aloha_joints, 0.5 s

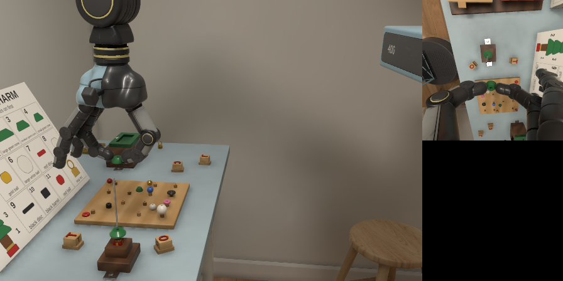R joints -15 44 -12 110 19 27 -1, 687 56 985, 3 0 -100, 98 -18 3, 15, tips 0 -23 159, 30 97 175, 0 15 160, -30 98 175. Torso joints 679. Base. Camera 482 778 1261, 4 -95 -31, -100 -4 0
[-0.260, 0.770, -0.218, 1.913, 0.336, 0.466, -0.011, 0.10, 0.000, -0.023, 0.159, 0.030, 0.097, 0.175, 0.000, 0.015, 0.160, -0.030, 0.098, 0.175, 0.679, 0.000, 0.000, 0.000]

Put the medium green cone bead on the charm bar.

[-0.305, 0.772, -0.228, 1.910, 0.337, 0.470, 0.032, 0.00, 0.000, -0.019, 0.157, 0.030, 0.098, 0.175, 0.000, 0.009, 0.158, -0.030, 0.098, 0.175, 0.679, 0.000, 0.000, 0.000]
